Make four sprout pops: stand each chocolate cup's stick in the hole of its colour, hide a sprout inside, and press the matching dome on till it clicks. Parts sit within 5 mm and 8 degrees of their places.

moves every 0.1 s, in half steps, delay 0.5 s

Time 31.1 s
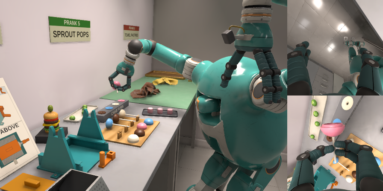C515 R470574545460590517590535527000t500490630i512506630m488506630e511523607 L563533386500600500465500594126t500575645i512426647m488426647e634497391

R501516566548508503500e492462467
R500518564546508502500e491462461
R500518572548510503500e488462449
R501522584554512504500e480476441
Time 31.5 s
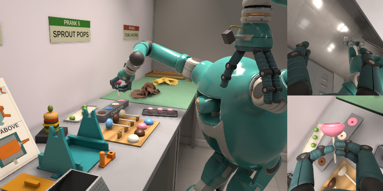C515 R470578562458570558589522539000t500490630i512506630m488506630e506524601 L563533386500600500465500594126t500575645i512426647m488426647e634497391

R500520578550512505500e476492442
R500518564540512503500e478500448
R499512541525508502500t500505497e484506467
R501504520513504501500e492504485
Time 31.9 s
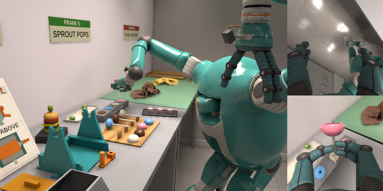C515 R470581577461544581591509539000t500490630i512506630m488506630e504516592 L563533386500600500465500594126t500575645i512426647m488426647e634497391

R502502508e498498492
hold
hold
hold
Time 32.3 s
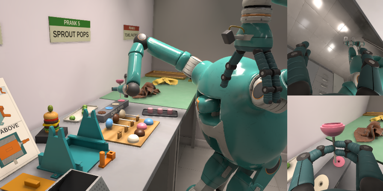C515 R470584591466516593594501534000t500490630i512506630m488506630e499515581 L563533386500600500465500594126t500575645i512426647m488426647e634497391

R502502500
R502506501502500501500
R502514501
R502520501502500501500
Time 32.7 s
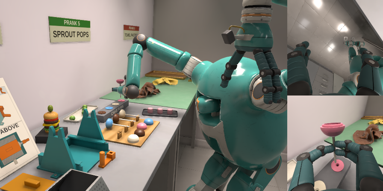C515 R470584592467515593594500533000t500490630i512506630m488506630e499515580 L563533386500600500465500594126t500575645i512426647m488426647e634497391

R504518501502500501500
R504516501502500501500
R502514501
R500514500
R500512500
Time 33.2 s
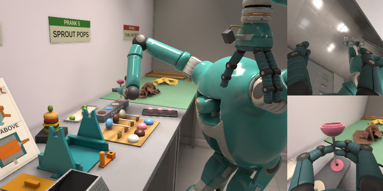C515 R471586592467513593594500533000t500490630i512506630m488506630e498517579 L563533386500600500465500594126t500575645i512426647m488426647e634497391

hold
hold
hold
hold
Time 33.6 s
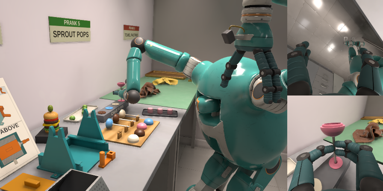C515 R471590593467511594594501533000t500490630i512506630m488507631e496520577 L563533386500600500465500594126t500575645i512426647m488426647e634497391

R500502498
R501504498
R501510496
R503518495
R503524497
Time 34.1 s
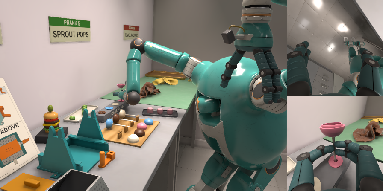C515 R471591593467512594594501533000t500490630i512506630m488507631e496521577 L563533386500600500465500594126t500575645i512426647m488426647e634497391

R501524498
R500518498
R500510500
Ri500496499
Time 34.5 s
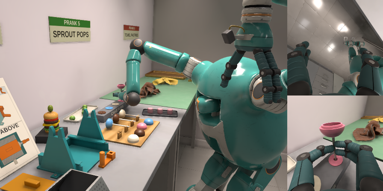C515 R471593592467511594594501533000t500490630i512506630m488507631e495522576 L563533386500600500465500594126t500575645i512426647m488426647e634497391

hold
hold
Rt500503498i500498499m500498499
Rt500500499i500500499m500501500
